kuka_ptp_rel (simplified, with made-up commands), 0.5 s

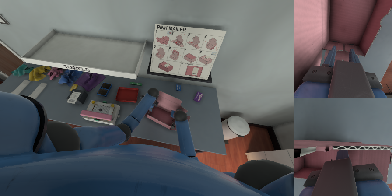R joints -13 -11 103 -10 -67 22, 457 -161 86, 45 -5 -89, -12 -99 0, 0. L joints -24 15 77 0 -91 -85, 487 38 80, 1 0 -100, -95 32 -1, 43. Torso joints 788. Base. Head 10 60. Camera 90 12 917, 50 9 -86, 17 -98 0

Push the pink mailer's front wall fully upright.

R: PTP_REL {A1 2.21, A2 -1.13, A3 5.81, A4 3.34, A5 -4.58, A6 -2.33}
R: GRIP(40.0)
L: PTP_REL {A1 0.01, A2 -0.12, A3 0.28, A4 0.23, A5 -0.34, A6 -0.05}
L: GRIP(44.3)
